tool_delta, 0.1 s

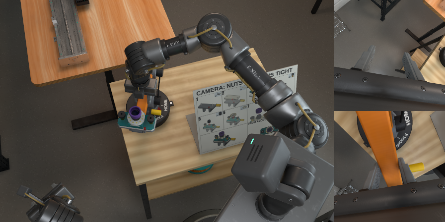R -90 1111 666, 0 100 0, 99 0 -16, 38. L -339 951 253, -47 77 44, 69 0 73, 60. Base. Camera 1308, 0 87 48, 100 0 0

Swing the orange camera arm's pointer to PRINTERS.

R501482500500500531490 B500500500
